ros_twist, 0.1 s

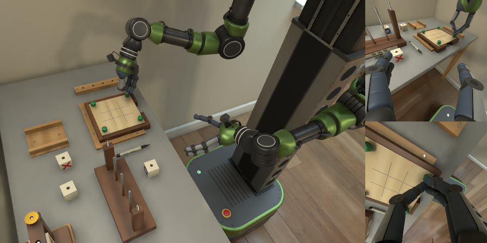R 488 -296 871, 0 0 -100, -84 -54 0, 0, tips 0 -6 145, 12 5 146, -12 5 147. L 386 14 909, 69 -62 -38, -67 -74 0, 126, tips 0 75 145, 12 -74 147, -12 -74 147. Base. Camera 773 447 1619, -40 -52 -75, -86 50 11

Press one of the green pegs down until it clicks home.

right_twist: {linear: {x: -0.001, y: 0.000, z: -0.068}, angular: {x: 0.00, y: 0.00, z: 0.00}}
right_gripper: {position: 0.000}
right_thumb: {thumb_x: 0.000, thumb_y: 0.000, thumb_z: 0.000}
right_index: {index_x: 0.000, index_y: 0.000, index_z: 0.000}
right_middle: {middle_x: 0.000, middle_y: 0.000, middle_z: 0.000}
left_twist: {linear: {x: 0.000, y: 0.000, z: 0.000}, angular: {x: 0.00, y: 0.00, z: 0.00}}
left_gripper: {position: 0.126}
left_thumb: {thumb_x: 0.000, thumb_y: 0.000, thumb_z: 0.000}
left_index: {index_x: 0.000, index_y: 0.000, index_z: 0.000}
left_middle: {middle_x: 0.000, middle_y: 0.000, middle_z: 0.000}
cmd_vel: {linear: {x: 0.000, y: 0.000}, angular: {z: 0.00}}
